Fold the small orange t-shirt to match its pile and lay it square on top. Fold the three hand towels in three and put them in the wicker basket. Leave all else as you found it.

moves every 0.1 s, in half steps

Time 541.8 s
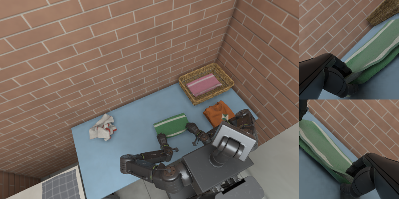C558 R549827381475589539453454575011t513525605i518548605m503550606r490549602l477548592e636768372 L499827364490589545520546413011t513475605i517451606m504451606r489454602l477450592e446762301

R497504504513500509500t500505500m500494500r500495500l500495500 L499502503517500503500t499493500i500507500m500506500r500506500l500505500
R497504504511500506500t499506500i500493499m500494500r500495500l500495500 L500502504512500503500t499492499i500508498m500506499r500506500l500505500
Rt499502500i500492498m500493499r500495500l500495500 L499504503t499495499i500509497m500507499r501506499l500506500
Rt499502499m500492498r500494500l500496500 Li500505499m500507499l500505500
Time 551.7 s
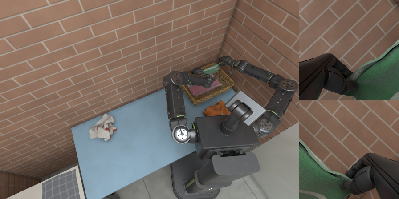C558 R616759488473586542454450573004t514528605i517544606m504544607r489540603l476540592e679718391 L567760467485587548525550417003t513472606i518456606m502457606r490462602l477460592e515699402

hold
hold
hold
hold
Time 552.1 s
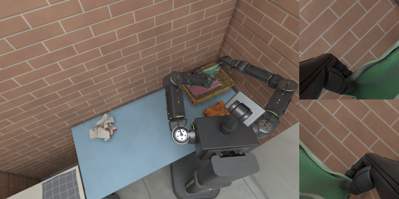C558 R616760489473587542454450573004t514528605i517544606m504544607r489540603l476540592e678718392 L567760467485587547525550417003t513472606i518456606m502457606r490462602l477460592e516700402

hold
hold
hold
hold
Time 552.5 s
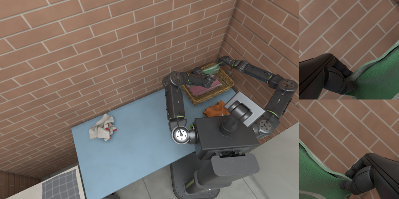C558 R616760488473587542454450573004t514528605i517544606m504544607r489540603l476540592e679718392 L567760467485587548525550417003t513472606i518456606m502457606r490462602l477460592e515700402

hold
hold
hold
hold
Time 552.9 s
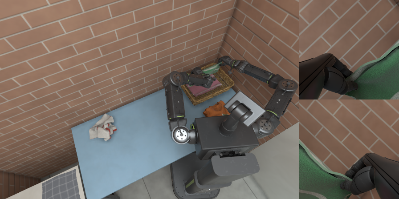C558 R616760488473587542454450573004t514528605i517544606m504544607r489540603l476540592e679718392 L567760467485587548525550417003t513472606i518456606m502457606r490462602l477460592e515700402

hold
hold
hold
hold
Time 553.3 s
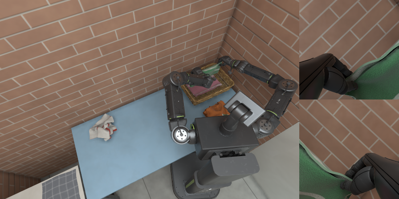C558 R616760488473587542454450573004t514528605i517544606m504544607r489540603l476540592e679718392 L567760467485587548525550417003t513472606i518456606m502457606r490462602l477460592e515700402

hold
hold
hold
R498502510 L501502511
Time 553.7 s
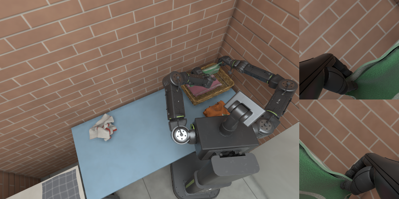C558 R616760488473587542454450573004t514528605i517544606m504544607r489540603l476540592e679718392 L567760467485587548525550417003t513472606i518456606m502457606r490462602l477460592e515700402

R500504524503500501500e476488520 L503502525503500501500
R502508546505500502500e468514526 L505508544504500500500
R501512559505500502500e462546531 L504512556507500501500
R501518564506500504500e459572530 L501520559507500501500
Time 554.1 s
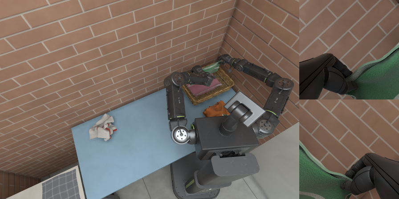C558 R616761495472586544454448572004t514528605i517544606m504545607r489540603l476540592e674720395 L568761473485586549525551418003t513472606i518456606m502457606r490462602l477460592e518702403

R498524561506500504500 L499524558507500501500
R493534556508500503500 L492532554507500501500
R489542552 L489538552507502501500
R488552545506502504500 L486550546507502501500
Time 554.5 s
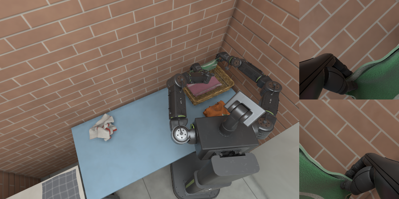C558 R615765506470584546455445570004t514528605i517544606m504545607r489540603l476540592e666733400 L568766484484584552524554420003t513472606i518456606m502457606r490462602l477460592e522709405

R488562536 L487560537507500501500e511572508
R492570521 L491568522504500500500e505576506
R496574506500500500500 L494570507500500500500
R500572496498500496500 L498572496497500499500
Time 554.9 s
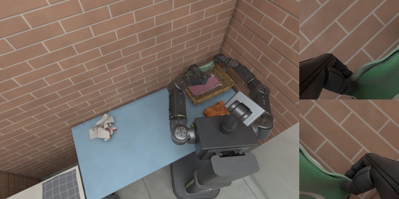C558 R614776511469583547456444570004t514528605i517544606m504545607r489540603l476540592e656744403 L566776489484583554524556421003t513472606i518456606m502457606r490462602l477460592e523721406

R502570490496500495500 L502570490495500498500
R504566480489502492500 L505568482489500494500
R509562472484502490500 L508562474481500493500
R513556463481502487500 L513558463479500492500
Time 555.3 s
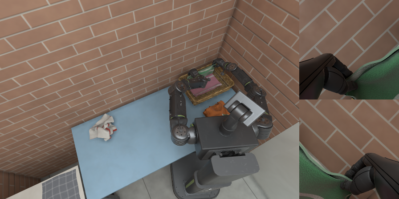C558 R615788509473586543454449573004t514528605i517544606m504545607r489540603l476540592e654748402 L567788487485586548525551417003t513472606i518456606m502457606r490462602l477460592e524728406

R516554455480500485500 L516554455477500493500
R520552453480500485500e527480496 L520552453477500493500
R519552451478500486500 L518552454476500491500
R517550452478500486500 L519554456476502491500
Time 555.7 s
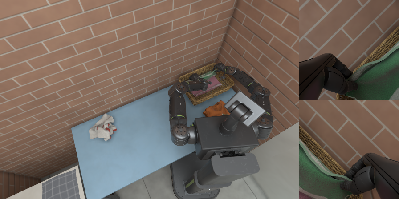C558 R619797501480592532450462578004t514527605i517543606m504544607r489540603l476540592e659746401 L571797479489593536527538411003t513472606i518456606m502457606r490462602l477460592e524732405

R517552452478500486500 L518552454477502493500
R518552454479500488500 L518552454477500493500
R518550454479500488500 L518550454477500493500e499534494
R517548457481500487500 L518548458477500493500
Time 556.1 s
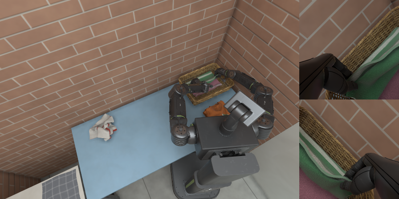C558 R622807494487597521448476582004t514527605i517543606m504544606r489540603l476540592e662744400 L574806471493597523528524407003t513473606i518457606m502458606r490462602l477460592e525736404

R514542460483500488500 L513544463480500494500
R510534469487500491500 L511536471484500494500
R506526475488500493500 L507528477489500496500
R504516485 L504516485
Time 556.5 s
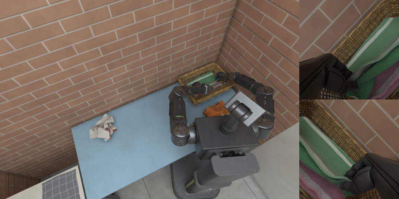C558 R625813488492599512447486584004t514526606i517542606m504543606r489540603l476540592e663744399 L577813466496599513528514405003t513473606i518457606m502458606r490462602l477460592e525741403

L500508491497500499500
L500504496497500499500t503467485
hold
hold
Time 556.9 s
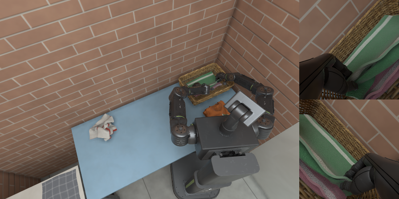C558 R625814487493599510447488584004t514526606i517542606m504543606r489540603l476540592e663744399 L577814465496599512529512405003t513473606i518457606m503458606r490462602l477460592e525741403

hold
hold
hold
R499498498
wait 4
R500504491496498497500 L498506492497500499500
R502510486494498496500 L501512488495500498500
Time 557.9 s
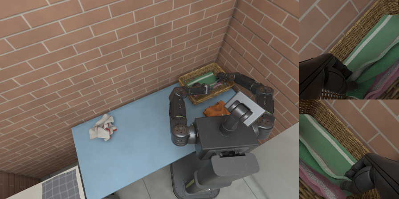C558 R626814487494599509446489584004t514526606i517542606m504543606r489540603l476540592e663744399 L577814465497599511528511405003t513473606i518457606m503458606r490462602l477460592e525741403

R503514483493498494500 L503516483492500497500
R503516483494500496500 L504516485
L503512488495500498500
R500506491496500497500
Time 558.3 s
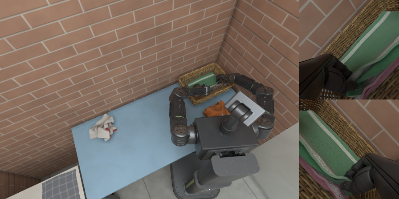C558 R626816485496600506446492584004t514526606i517542605m504543606r489540603l476540592e663744399 L578817463498600507529508404003t513473606i518457606m503458606r490462602l477460592e525743403

hold
hold
hold
R500500496t502529487i499486493m500493496r500501500l500502500 L499500494t502470487i498515493m501505496r499498501l500499500
R501498493t500515494i500499498m499502498r500507500l498508501 Lt501484494i500502498m501496499r499490501l498493501
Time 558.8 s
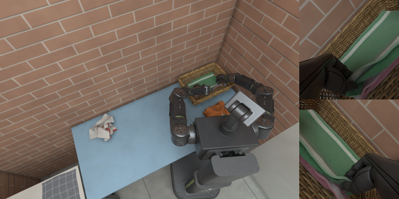C558 R626817484497600505446494584004t514526606i517542605m504543606r489540603l477540592e663744399 L578817462498600507529507404003t513473606i518457606m503458605r490462602l477460592e525743403

Rt499499498i501512500m499512500r500515500l499516501 L500500491t499502498i500488500m501489499r499482501l499484501
R500498491t499493499i500512500m499515500r500516500l500517500 L500500491499500498500t499508499i499484500m501485500r500481500l500483500
R502500490t498490500i500516500m500514500r501511499 L502500490t499511499i499484499m500485500
R502500490m500508499r500508499l501506499e504488503 L502500490m500491500r501493499
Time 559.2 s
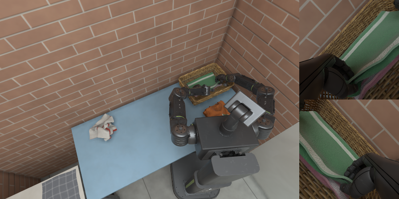C558 R627816483497600505446494584022t513522604i518555605m503558606r489556603l476557592e665743398 L579817461498600506529507404023t513478605i518443606m503443605r489442603l476443592e525743403

R502500490t500497500i500505500m500502500l501504499e504488503 L502500490t500503500i500497500m500497500l501495499
R502498490r500503500l501503500e504490503 L500500491498500501500i500501500
R502498490e504494500 L501500493
R500498491499500498500i500499500e504496498 L501500493497500499500
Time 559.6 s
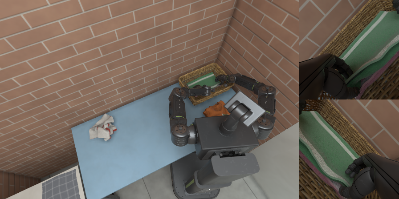C558 R628816482497600505446494584029t513519604i518560605m503560605r490560602l477562592e666741398 L579816460498600506529506404029t513481604i518440605m503440605r490440602l477438591e525743403

L501500493
hold
R498500496
hold
hold
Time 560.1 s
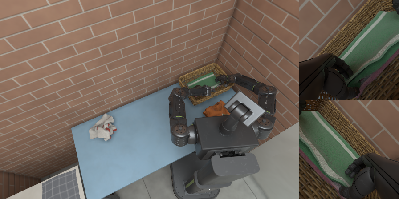C558 R628816482497600505446494584028t513519604i518560605m503560605r490560602l477562592e666741398 L580816459499600505529505404029t513481604i518440605m503440605r490440602l477438591e525743403

R501484488500502500500t500494500i500506500m500506500r500506500l500506500 L503484492t500506500i500494500m500494500r500494500l500494500
R503466483t500492500i500508500m500508500r500508500l500508500 L505466487503500501500t500508500i500492500m500492500r500492500l500492500
R502434486501502502500 L503434488503502501500e485454511
R494412492502502504500 L495412494505506502500i500497500e473440513
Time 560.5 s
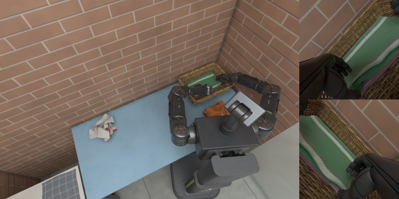C558 R629809480497600505447494584043t513512604i518567605m503567606r490567602l477569592e670737397 L580809458498600506528506404043t513488605i518433605m503433605r490432602l477431591e523740404

R471400489504508503500 L472402498510516502500e443428511
R443404482504514503500 L447406496512526503500e418428505
R411420471504518503500 L420422489514532502500
R392438462504520503500 L401440482514534502500
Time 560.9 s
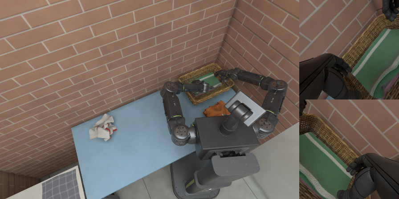C558 R619794478496600508454491588044t513511604i518567605m503568606r490568602l477570592e672726397 L572794458499599514514514402044t513489605i518433605m503432605r490432602l477430591e511728405

R387464458504520503500 L395464479512534501500
R391482461504520503500 L396484476509530500500e381470463
R396496463504518503500 L397496473507526501500
R396502463503518501500 L393504471504524500500
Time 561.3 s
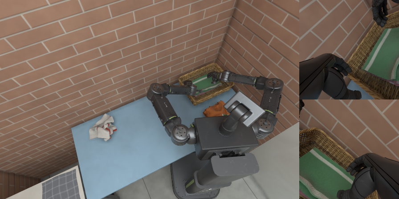C558 R600790471496599510464489593044t513511604i518567605m503568606r490568602l477570592e668725400 L554790454501598520496520402044t513489605i518433605m503432605r490432602l477430591e489723399

R395504461503518501500e442518532 L388506469504524500500
R393508460503518501500e432514534 L385508466504524498500
R391508461503518501500 L378510462504524500500
R392512458503516501500 L379512459506524499500e399496404
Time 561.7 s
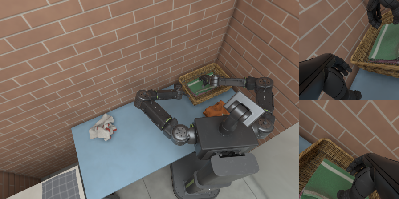C558 R582791465497599512475487596044t513511604i518567605m503568606r490568602l477570592e657728405 L534791449504597523482523404044t513489605i518433605m503432605r490432602l477430591e470722386

R397514460503516501500 L384516460504522500500e413494404
R407516462503514501500 L391518461504520498500e427498406
R425516467500512500500 L410518467502516499500
R443514474500508500500 L432514472502512499500
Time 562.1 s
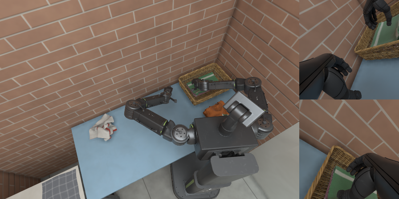C558 R567794459498599513483487598044t513511604i518567605m503568606r490568602l477570592e644732410 L516794443508597524472526408044t513489605i518433605m503432605r490432602l477430591e456722370

R466508485 L461510483502508499500
hold
R498502496
hold
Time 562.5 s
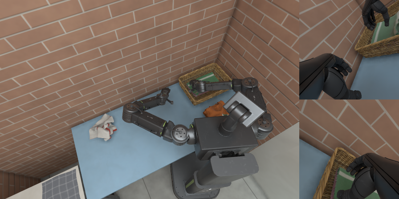C558 R563794458498599513484486598044t513511604i518567605m503568606r490568602l477570592e640734410 L513795442509596525469526409044t513489605i518433605m503432605r490432602l477430591e453723365

hold
L501500497
hold
hold
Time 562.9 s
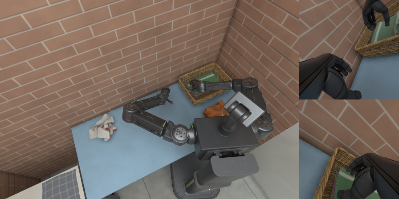C558 R563794458498599513484486598044t513511604i518567605m503568606r490568602l477570592e640734410 L512795442509597525469526408044t513489605i518433605m503432605r490432602l477430591e453723365

R506502499
hold
hold
hold
hold
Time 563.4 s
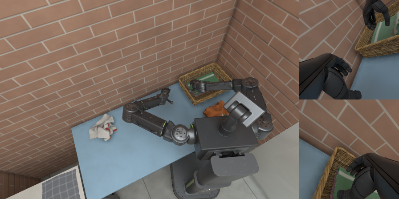C558 R564795458498599513484486598044t513511604i518567605m503568606r490568602l477570592e640734410 L513795442509597525469526408044t513489605i518433605m503432605r490432602l477430591e453723365

B500501501
B498506503
B495514507
B492522511
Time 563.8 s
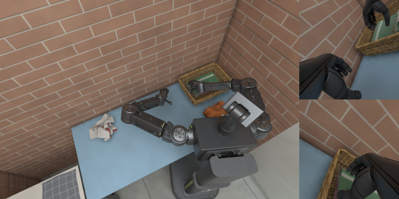C558 R559795457497599513482487597044t513511604i518567605m503568606r490568602l477570592e637734410 L508795440508597525471526408044t513489605i518433605m503432605r490432602l477430591e450723363

B490530516
R494500496 B487537520
B484543523
B482549525
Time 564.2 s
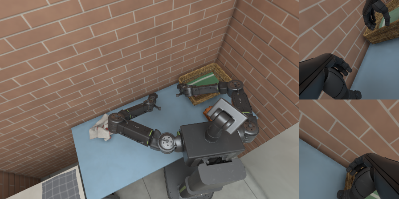C558 R534795449497599513476487596044t513511604i518567605m503568606r490568602l477570592e617734407 L484795428507597525476526406044t513489605i518433605m503432605r490432602l477430591e433723349

B481554528
B479558531
B477561533
B477563533
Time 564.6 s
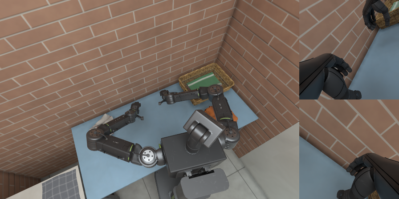C558 R497795433495599513468487594044t513511604i518567605m503568606r490568602l477570592e585734399 L450795408504597526485526405044t513489605i518433605m503432605r490432602l477430591e407723326

B476564534
B476564534
B476564534
B477562533
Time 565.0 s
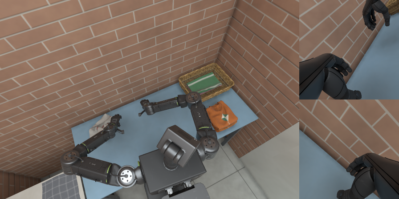C558 R459795412494599512458486590044t513511604i518567605m503568606r490568602l477570592e550734388 L414795383502597526495526404044t513489605i518433605m503432605r490432602l477430591e380723297

B478560532
B480556530
B482551527
B484545524
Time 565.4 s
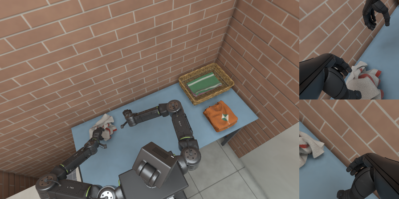C558 R429795392493599512451486586044t513511604i518567605m503568606r490568602l477570592e521734375 L386795358500596526503526404044t513489605i518433605m503432605r490432602l477430591e360723269

B486540521
B488533517
B491526513
B494518510
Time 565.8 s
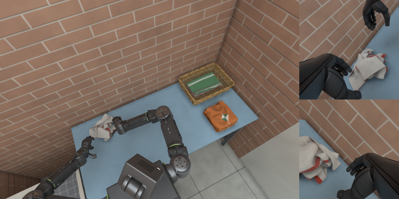C558 R413795379493599512447486584044t513511604i518567605m503568606r490568602l477570592e503734365 L372795344499596526508526404044t513489605i518433605m503432605r490432602l477430591e348723252

B496510506
hold
hold
hold
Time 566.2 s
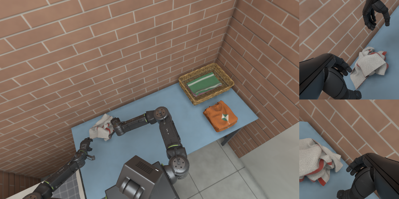C558 R411795378492599511446486583044t513511604i518567605m503568606r490568602l477570592e500734364 L371795342498597526508526404044t513489605i518433605m503432605r490432602l477430591e346723248

hold
hold
hold
hold
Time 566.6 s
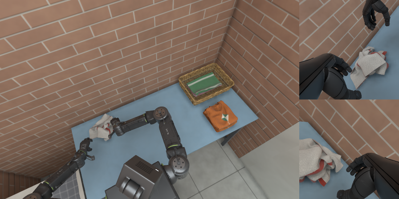C558 R411795377493599511446486583044t513511604i518567605m503568606r490568602l477570592e500734363 L370795342498596526508526404044t513489605i518433605m503432605r490432602l477430591e346723248

hold
R494508507506500504500
R484518514512500507500
R473532524522500514500
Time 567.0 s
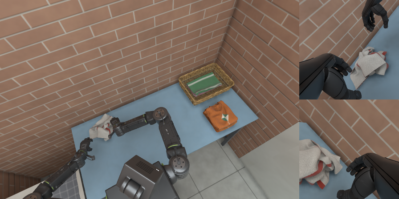C558 R409796379490598515446482582044t513511604i518567605m503568606r490568602l477570592e499735363 L371795342498597526508526404044t513489605i518433605m503432605r490432602l477430591e346723248

R468546531529500520500
R466556531533500522500
R469562528535502523500e469562472
R473566522536502525500e469566468
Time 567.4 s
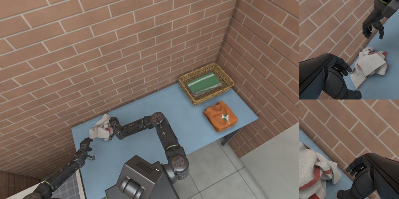C558 R403805385479592533450461578044t513511604i518567605m503568606r490568602l477570592e495744360 L371795342498597526508526404044t513489605i518433605m503432605r490432602l477430591e346723248

R478570515536500525500e470566463
R483570510533500522500
R487568506529500520500
R493560503523500516500
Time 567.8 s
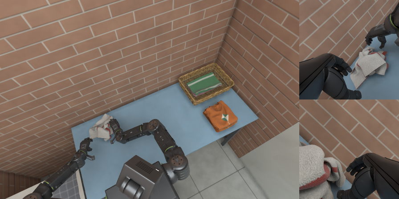C558 R399816388469581549456442569044t513511604i518567605m503568606r490568602l477570592e490756353 L370795342498597526508526404044t513489605i518433605m503432605r490432602l477430591e346723248

R497548499519500511500
R501530497
R502514499506500504500
R502504499
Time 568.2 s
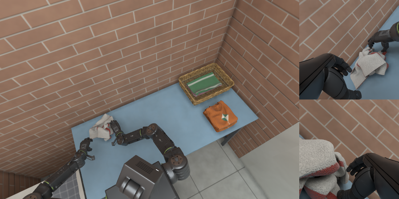C558 R398820388466577554459436565044t513511604i518567605m503568606r490568602l477570592e487762348 L370795342498597526508526404044t513489605i518433605m503432605r490432602l477430591e346723248

hold
hold
R502506499
R501512502
R501514502
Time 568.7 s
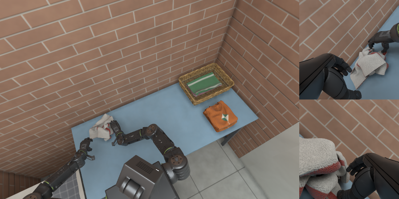C558 R398822388465577554459436564044t513511604i518567605m503568606r490568602l477570592e487762348 L371795342498597526508526404044t513489605i518433605m503432605r490432602l477430591e346723248

R501514502
R501510502
hold
hold
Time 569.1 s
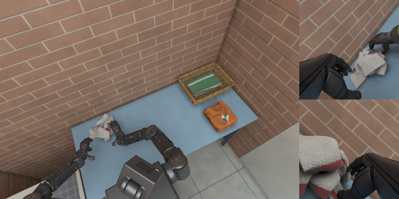C558 R398823389465576554459436564044t513511604i518567605m503568606r490568602l477570592e486763347 L371795342498597526508526404044t513489605i518433605m503432605r490432602l477430591e346723248

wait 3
R502504499
hold
R502506499
Rt500500501
hold
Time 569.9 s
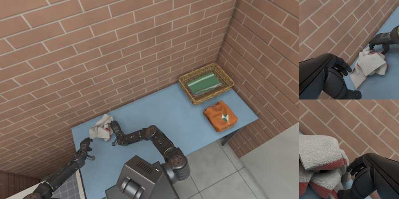C558 R398823389465576554459436564043t513512605i518567605m503568606r490568602l477570592e486764346 L371795342498596526508526404044t513489605i518433605m503432605r490432602l477430591e346723248

hold
R504504500t500498500
R507504497t500497500
R514504493500498500500
R523502487500496500500t499496500
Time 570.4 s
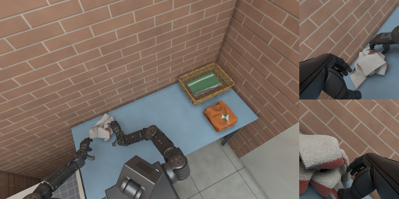C558 R399824388465577554459436564041t513514605i518567605m503568606r490568602l477570592e487764347 L370795342498597526508526404044t513489605i518433605m503432605r490432602l477430591e346723248

R533502485500496500500t499495500
R537504480500496500500t499494500
R537504480500494500500
R537504480t499494500
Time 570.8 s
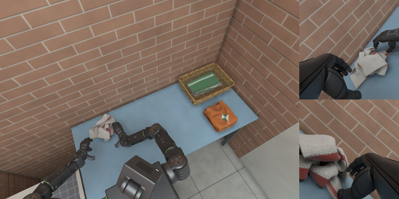C558 R404824385464577553457436563042t513513605i518567605m503568606r490568602l477570592e493763350 L371795342498597526508526404044t513489605i518433605m503432605r490432602l477430591e346723248

R537504480498494501500
R535506481t499493500
R534504482500496500500
R528504485500496500500
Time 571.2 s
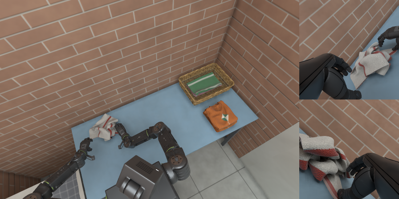C558 R409824382462577552455436562042t513513605i518567605m503568606r490568602l477570592e498763352 L371795342498597526508526404044t513489605i518433605m503432605r490432602l477430591e346723248

R522504490t499492500
R514506493
Rt498491499
hold
